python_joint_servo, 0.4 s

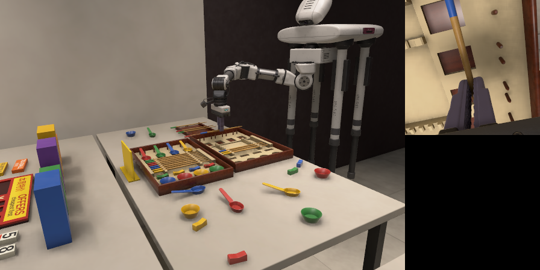R joints 47 101 -97 83 -78 85 46, 820 -59 78, -1 -1 -100, -19 -98 1, 6. Torso joints 580. Base. Camera 1748 1029 492, -57 -77 -30, -79 61 -4
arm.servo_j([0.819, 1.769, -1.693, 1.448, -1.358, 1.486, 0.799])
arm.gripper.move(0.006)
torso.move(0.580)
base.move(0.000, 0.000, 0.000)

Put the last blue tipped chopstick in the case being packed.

arm.servo_j([0.597, 1.747, -1.691, 1.383, -1.372, 1.494, 0.959])
arm.gripper.move(0.000)
